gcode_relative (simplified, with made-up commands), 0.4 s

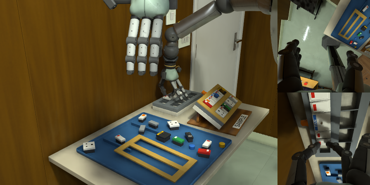R 521 -538 72, 6 -2 -100, -92 39 -6, 14, tips 0 -18 144, 23 101 131, 0 13 145, -23 99 132. L 418 245 456, 0 0 -100, 0 -100 0, 126, tips 0 76 145, 23 -74 147, 0 -74 147, -23 -74 147. Base. Camera 279 813 598, 27 -90 -35, -96 -28 -2

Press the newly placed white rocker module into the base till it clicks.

T1 G91 G1 X0.0 Y0.3 Z-12.8 A-0.1 B-0.2 C0.4 S15.3
T1 M100 (thumb) 0.0 1.1 0.4
T1 M100 (index) 0.0 -0.6 0.9
T1 M100 (middle) 0.0 -1.3 -0.8
T1 M100 (ring) 0.0 -0.2 0.0
T2 G91 G1 X-0.7 Y1.3 Z0.0
